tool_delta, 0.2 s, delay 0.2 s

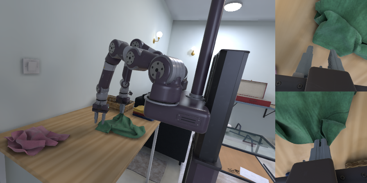R -70 367 978, 2 100 8, -91 -1 41, 2. L -196 398 817, -1 100 2, 100 1 -3, 36. Base. Camera 463, 3 19 98, 99 -14 0

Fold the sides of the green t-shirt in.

R499500501500503502501 L507503516499498534500 B500500500
